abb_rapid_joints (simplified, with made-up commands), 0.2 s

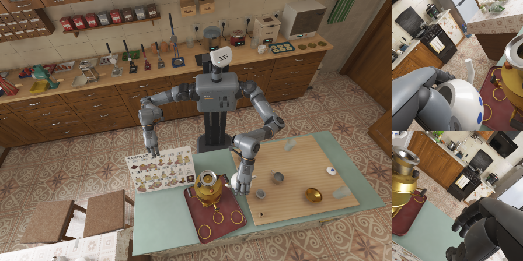R joints -4 73 28 130 73 -75 22, 504 -372 343, 18 3 -98, 97 17 18, 28, tips 17 25 123, 26 69 125, 6 69 124, -13 40 66. L joints 66 39 -40 92 50 -86 40, 687 87 318, 0 0 -100, -98 21 0, 96, tips 17 11 122, 30 -112 121, 6 -107 124, -17 -101 121. Torso joints 612. Base. Camera 1034 -65 1238, -60 -7 -80, -1 100 -8
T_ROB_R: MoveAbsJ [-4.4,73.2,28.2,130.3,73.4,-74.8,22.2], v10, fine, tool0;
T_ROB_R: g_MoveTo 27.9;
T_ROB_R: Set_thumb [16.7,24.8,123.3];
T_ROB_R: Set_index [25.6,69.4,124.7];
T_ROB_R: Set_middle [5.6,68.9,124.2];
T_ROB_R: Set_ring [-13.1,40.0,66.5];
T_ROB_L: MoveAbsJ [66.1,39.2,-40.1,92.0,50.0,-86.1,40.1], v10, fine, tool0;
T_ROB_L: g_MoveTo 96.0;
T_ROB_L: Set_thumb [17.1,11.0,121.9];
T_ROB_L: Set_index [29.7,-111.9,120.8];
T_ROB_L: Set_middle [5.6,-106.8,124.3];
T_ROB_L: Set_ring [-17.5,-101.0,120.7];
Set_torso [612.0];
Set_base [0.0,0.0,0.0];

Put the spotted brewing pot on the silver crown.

T_ROB_R: MoveAbsJ [-4.5,73.1,28.4,130.4,73.4,-74.8,22.2], v10, fine, tool0;
T_ROB_R: g_MoveTo 27.7;
T_ROB_R: Set_thumb [16.8,24.9,123.3];
T_ROB_R: Set_index [25.5,68.6,124.3];
T_ROB_R: Set_middle [5.6,69.1,124.2];
T_ROB_R: Set_ring [-13.2,40.0,65.8];
T_ROB_L: MoveAbsJ [73.1,33.4,-41.8,88.9,49.3,-90.3,45.0], v400, fine, tool0;
T_ROB_L: g_MoveTo 89.7;
T_ROB_L: Set_thumb [15.1,-12.0,123.9];
T_ROB_L: Set_index [26.9,-77.6,128.2];
T_ROB_L: Set_middle [5.6,-84.7,125.3];
T_ROB_L: Set_ring [-17.4,-94.5,121.6];
